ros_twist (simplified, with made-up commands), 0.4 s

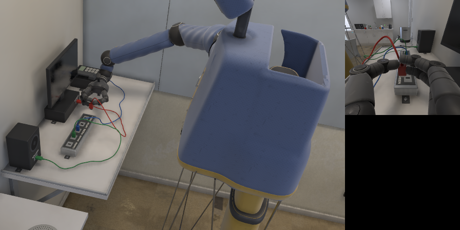R 721 -359 120, -11 99 -13, 99 10 -8, 6, tips 0 -18 160, 15 1 159, -15 18 161. Base. Camera 24 1228 1289, 14 -81 -57, -96 -25 13

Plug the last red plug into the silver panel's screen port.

twist: {linear: {x: 0.020, y: 0.049, z: -0.026}, angular: {x: 0.02, y: 0.05, z: -0.01}}
gripper: {position: 0.000}
thumb: {thumb_x: 0.000, thumb_y: 0.000, thumb_z: 0.000}
index: {index_x: 0.000, index_y: 0.000, index_z: 0.000}
middle: {middle_x: 0.000, middle_y: 0.000, middle_z: 0.000}
cmd_vel: {linear: {x: 0.000, y: 0.000}, angular: {z: 0.000}}
